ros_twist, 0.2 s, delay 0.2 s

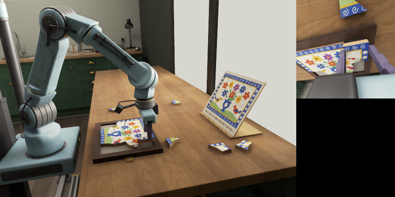R 477 -239 55, 0 0 -100, -1 -100 0, 51. Base. Camera 358 -933 397, 18 94 -30, 98 -20 -5

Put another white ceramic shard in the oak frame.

twist: {linear: {x: 0.001, y: -0.002, z: -0.002}, angular: {x: 0.00, y: 0.00, z: 0.00}}
gripper: {position: 0.046}
cmd_vel: {linear: {x: 0.000, y: 0.000}, angular: {z: 0.00}}
